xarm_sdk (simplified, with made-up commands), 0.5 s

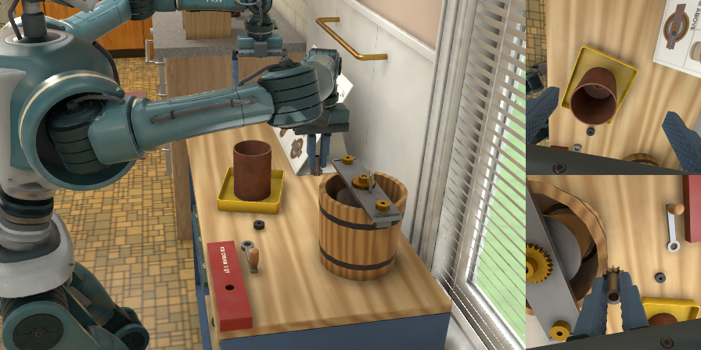R 525 -137 240, 0 0 -100, -96 28 0, 14. L 584 244 290, 0 0 -100, 92 -39 0, 110. Base. Camera -91 -1069 786, 41 79 -46, 89 -46 1
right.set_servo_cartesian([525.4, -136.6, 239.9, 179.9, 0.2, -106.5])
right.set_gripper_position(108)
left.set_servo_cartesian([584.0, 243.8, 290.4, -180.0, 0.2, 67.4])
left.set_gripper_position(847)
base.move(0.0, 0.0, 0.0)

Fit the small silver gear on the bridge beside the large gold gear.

right.set_servo_cartesian([580.6, -223.1, 293.3, 179.9, 0.2, -106.0])
right.set_gripper_position(0)
left.set_servo_cartesian([584.0, 243.9, 290.2, -180.0, 0.2, 67.4])
base.move(0.0, -0.1, 0.0)
